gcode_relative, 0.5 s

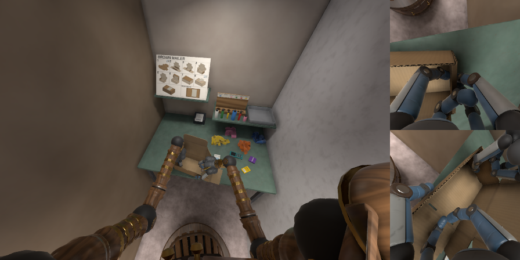R 566 -117 45, 35 56 -75, 90 -43 9, 136, tips 0 -79 178, -13 0 156, 3 76 179, -43 2 177. L 656 50 37, 14 9 -99, -28 96 5, 0, tips 0 6 177, 23 -4 174, 0 29 105, -11 -4 179. Base. Head -8 47. Camera 113 -12 972, 67 -10 -74, -14 -99 0

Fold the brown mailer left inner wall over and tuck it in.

T1 G91 G1 X0.0 Y0.0 Z0.0 A0.0 B0.0 C0.0 S126.7
T1 M100 (thumb) 0.0 -6.1 -0.2
T1 M100 (middle) -5.3 4.4 0.5
T1 M100 (ring) 2.4 -3.0 -0.6
T2 G91 G1 X-3.4 Y2.1 Z0.0 A-0.1 B0.3 C-0.3 S0.0
